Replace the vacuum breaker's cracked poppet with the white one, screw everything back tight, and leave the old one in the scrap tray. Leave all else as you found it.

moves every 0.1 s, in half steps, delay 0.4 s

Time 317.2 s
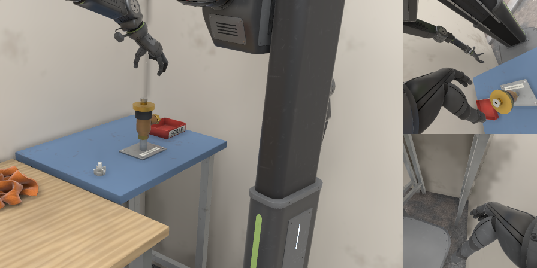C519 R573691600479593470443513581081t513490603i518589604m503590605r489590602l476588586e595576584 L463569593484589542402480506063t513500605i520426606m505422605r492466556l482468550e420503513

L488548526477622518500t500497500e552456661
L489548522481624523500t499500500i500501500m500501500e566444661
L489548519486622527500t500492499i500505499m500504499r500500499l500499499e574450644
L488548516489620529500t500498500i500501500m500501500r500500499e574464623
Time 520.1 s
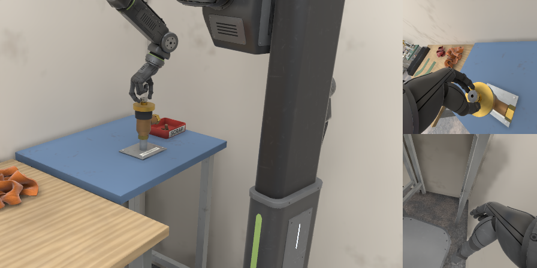C519 R573691600479593470443513581081t513490603i518589604m503590605r489590602l476588586e595576584 L458596603515598508587483547026t513480604i520441605m505441605r492466556l482467550e437503563

L498500499500538500500i499505500m500499500
L500500500500564500500t500492498i499502499m500502499r500500499l500500499
L499500502500598500500t501485496i499505498m500505498r500500497l500500498e491468489
L500500503501628498500e478472469
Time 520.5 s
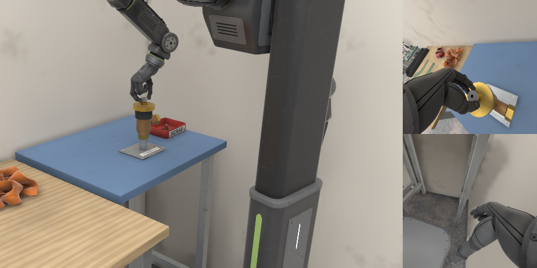C519 R573691600479593470443513581081t513490603i518589604m503590605r489590602l476588586e595576584 L458596603515599508588483544021t513479605i520446605m505445605r492466556l482467550e437503563

L502500501501648498500t500489498l501500498e454500437
L503498500501658498500t500488497r500500498l501500498e438536398
L503498500500660500500t500486496i499506498m499506497r500500498e434558379
L501498498502662501500t500485496i498507498m499508497r500500498l500500498e443552377
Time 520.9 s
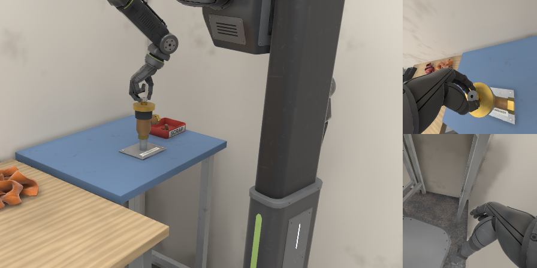C519 R573691600479593470443513581081t513490603i518589604m503590605r489590602l476588586e595576584 L458596603517599502598483511018t513477604i520447605m505446605r492466554l482467549e437501562

L501500498502662501500t500484495i498509497m500509496r500500498l500500498e459534396
L500500497503662500500m500509497r500500498e471512420
L501500496503660500500r500500498l500500498e484488457
L504500495502656497500r500499498e501450508
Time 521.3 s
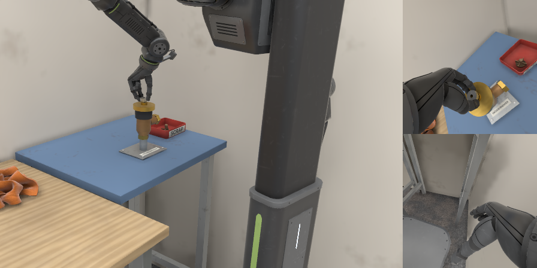C519 R573691600479593470443513581081t513490603i518589604m503590605r489590602l476588586e595576584 L458596603514598487574481435017t513476604i520447605m505446605r492466552l483467547e429503550

L501498496504638498500
L497498500504618498500e513456537
L496498502506600499500e500516500
L497498500504602498500i499508498r500499499l500499499e493572473
